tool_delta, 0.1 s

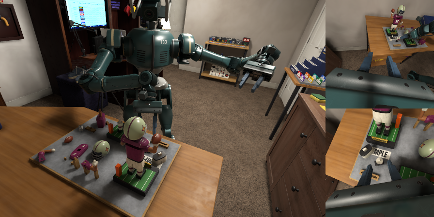R -30 414 507, 5 82 -57, -100 0 -9, 43. L 362 244 620, -58 54 -61, -72 1 69, 40. Base. Camera 1306, 4 51 86, 100 -7 0

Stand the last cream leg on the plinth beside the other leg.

R500500503500500500500 L500500500
